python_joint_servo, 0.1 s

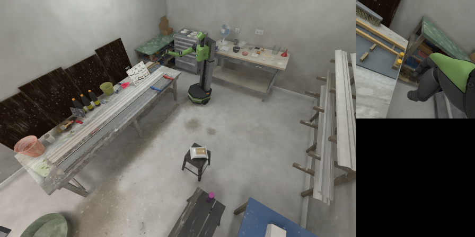R joints 38 42 68 -90 51, 543 -594 847, -5 -5 -100, 28 -96 4, 39, tips 15 20 125, 21 74 125, 4 74 125, -12 74 122. Torso joints 600. Base. Camera 1588 2117 2388, -28 -58 -76, -88 47 -4
arm.servo_j([0.667, 0.734, 1.180, -1.566, 0.883])
arm.gripper.move(0.039)
arm.move_thumb(0.015, 0.020, 0.125)
arm.move_index(0.021, 0.074, 0.125)
arm.move_middle(0.004, 0.074, 0.125)
arm.move_ring(-0.012, 0.074, 0.122)
torso.move(0.600)
base.move(0.000, 0.000, 0.000)

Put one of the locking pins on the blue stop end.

arm.servo_j([0.667, 0.734, 1.181, -1.565, 0.883])
arm.move_thumb(0.015, 0.019, 0.125)
base.move(0.010, 0.000, 0.006)
